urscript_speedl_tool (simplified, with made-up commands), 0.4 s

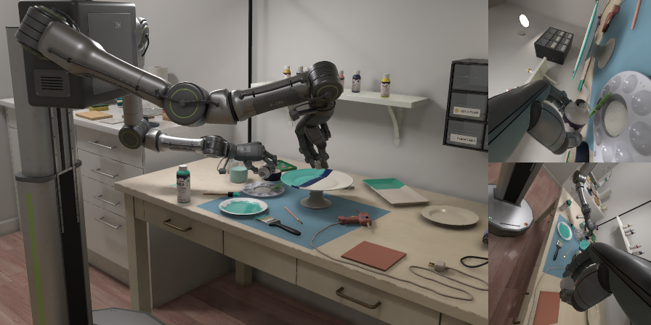R 199 373 1334, 34 94 4, -41 10 91, 21, tips 18 35 148, 28 73 149, 7 74 149, -12 52 67, -26 50 60. L 93 603 2043, 52 68 52, -85 44 28, 40, tips 19 -23 148, 29 -80 149, 7 -81 150, -12 -51 66, -26 -50 60. Camera 682, 0 27 96, 100 0 0

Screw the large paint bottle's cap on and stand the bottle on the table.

right: speedl(in_tool([0.000, 0.000, 0.000, 0.00, 0.00, 0.00]), a=5)
right: rq_move(244)
right: set_thumb([0.000, 0.000, 0.000])
right: set_index([0.000, 0.000, 0.000])
right: set_middle([0.000, 0.000, 0.000])
right: set_ring([0.000, 0.000, 0.000])
right: set_little([0.000, 0.000, 0.000])
left: speedl(in_tool([-0.001, 0.000, 0.004, -0.05, 0.19, -0.08]), a=5)
left: rq_move(199)
left: set_thumb([0.000, 0.000, 0.000])
left: set_index([0.000, 0.000, 0.000])
left: set_middle([0.000, 0.000, 0.000])
left: set_ring([0.000, 0.000, 0.000])
left: set_little([0.000, 0.000, 0.000])
